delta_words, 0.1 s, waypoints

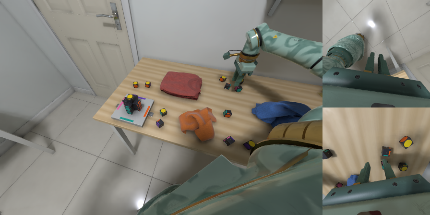R 400 370 467, 12 99 -2, 17 0 98, 36. L -388 269 -26, 0 100 -1, -43 1 90, 12. Base. Head -30 52. Camera 452, 0 79 61, 100 0 0

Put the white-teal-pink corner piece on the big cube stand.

R right 45 down 15 away 17 ccw 1 tipright 2 L right 0 tipaway 0 B500500501 E504500
